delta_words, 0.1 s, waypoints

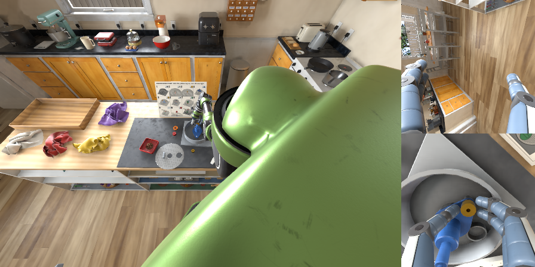R -24 851 672, 0 100 1, 78 -1 63, 27, tips 0 -22 145, 12 21 147, -12 22 147. L -545 655 -179, -82 57 9, 57 82 -6, 126, tips 0 75 145, 12 -74 147, -12 -74 147. Base. Head -54 56. Camera 922, 0 83 56, 100 0 0

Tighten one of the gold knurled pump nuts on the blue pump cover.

R up 2 near 2 tipnear 1 ccw 14 open 1t500500500i500500500m500500500 L right 0 B500500500 E505500
